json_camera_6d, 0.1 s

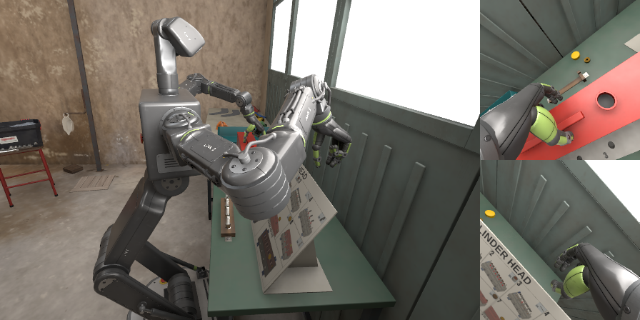R 240 6 672, -4 92 40, 94 -10 32, 25, tips 15 27 124, 24 67 126, 6 67 125, -10 40 66, -21 39 60. L 67 -91 1231, -27 90 35, -96 -21 -19, 69, tips 14 -5 124, 24 -88 125, 6 -89 125, -10 -41 63, -22 -39 56. Base. Camera 1403, 3 -91 -40
{"right": {"position": [0.240, 0.006, 0.672], "rotation": [-0.332, -0.388, 0.860, 0.942, -0.098, 0.320], "gripper": 0.025, "thumb": [0.015, 0.027, 0.124], "index": [0.024, 0.067, 0.126], "middle": [0.006, 0.067, 0.125], "ring": [-0.010, 0.040, 0.066], "little": [-0.021, 0.039, 0.060]}, "left": {"position": [0.067, -0.091, 1.231], "rotation": [0.094, 0.385, -0.918, -0.959, -0.212, -0.187], "gripper": 0.069, "thumb": [0.014, -0.005, 0.124], "index": [0.024, -0.088, 0.125], "middle": [0.006, -0.089, 0.125], "ring": [-0.010, -0.041, 0.063], "little": [-0.022, -0.039, 0.056]}, "base": [0.000, 0.000, 0.000]}

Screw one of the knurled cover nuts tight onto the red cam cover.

{"right": {"position": [0.239, 0.006, 0.672], "rotation": [-0.332, -0.388, 0.860, 0.942, -0.098, 0.320], "gripper": 0.025, "thumb": [0.015, 0.027, 0.124], "index": [0.024, 0.067, 0.126], "middle": [0.006, 0.067, 0.125], "ring": [-0.010, 0.040, 0.066], "little": [-0.021, 0.039, 0.060]}, "left": {"position": [0.078, -0.108, 1.216], "rotation": [0.120, 0.386, -0.915, -0.961, -0.185, -0.204], "gripper": 0.069, "thumb": [0.015, -0.004, 0.124], "index": [0.024, -0.088, 0.125], "middle": [0.006, -0.088, 0.125], "ring": [-0.010, -0.041, 0.064], "little": [-0.021, -0.039, 0.058]}, "base": [0.000, 0.000, 0.000]}
